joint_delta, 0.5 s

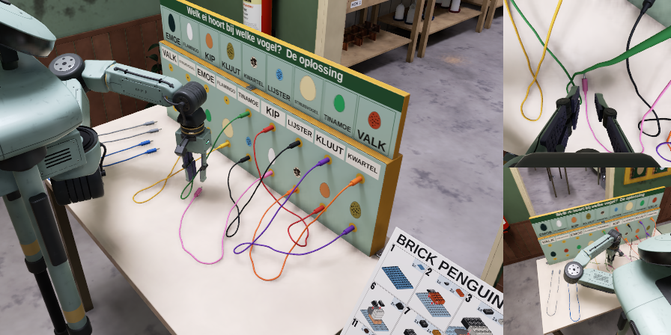R joints -71 106 78 135 -108 -87 -92, 559 7 80, 2 2 -100, 46 -89 0, 26. Torso joints 607. Base. Camera -58 -990 922, 52 63 -58, 77 -64 0

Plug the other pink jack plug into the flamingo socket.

R504476559522549530454500 B500500500
